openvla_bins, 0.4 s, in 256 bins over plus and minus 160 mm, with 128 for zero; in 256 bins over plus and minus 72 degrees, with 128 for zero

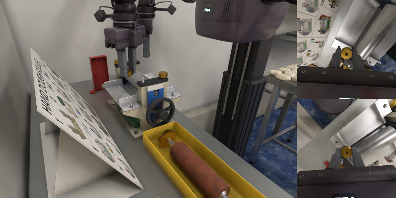R -7 -170 691, 1 88 47, -6 47 -88, 26. L -59 -83 547, 1 88 47, 61 -38 70, 26. Base. Camera 391, -1 -88 -47

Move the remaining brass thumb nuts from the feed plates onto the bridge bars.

119 123 131 127 59 92 42 140 123 120 127 91 108 42 128 128 128
